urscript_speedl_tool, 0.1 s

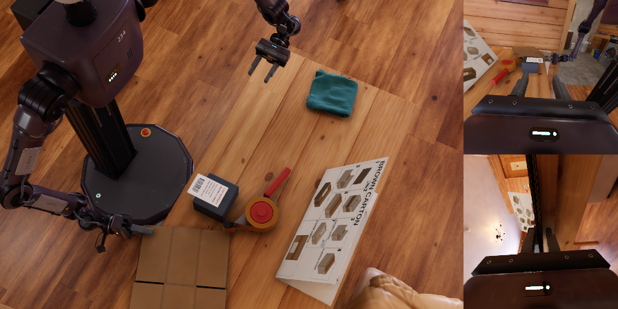R -265 1621 465, 98 0 -21, 0 100 0, 22. L 95 1417 949, -50 15 -85, -86 0 51, 49. Base. Camera 1624, 0 91 42, 100 0 0

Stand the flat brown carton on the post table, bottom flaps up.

speedl(in_tool([-0.004, 0.003, 0.001, 0.00, 0.00, 0.00]), a=5) # right
rq_move(214) # right
speedl(in_tool([0.000, 0.000, 0.000, 0.00, 0.00, 0.00]), a=5) # left
rq_move(141) # left
set_base([0.000, 0.000, 0.00])
